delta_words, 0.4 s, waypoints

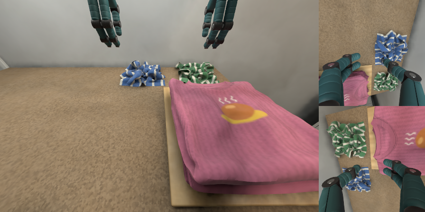R 143 45 364, 1 97 25, -1 25 -97, 53, tips 0 -35 145, 12 34 147, -12 34 147. L -127 41 366, 1 97 25, 2 -25 97, 53, tips 0 35 145, 12 -34 147, -12 -35 146. Base. Head 0 40. Camera 1055, 0 65 76, 100 0 0

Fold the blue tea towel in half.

R right 0 open 1t500499500i500500500m500500500 L right 0 close 1t500500500i500499500m500500500 B513556498 E500500
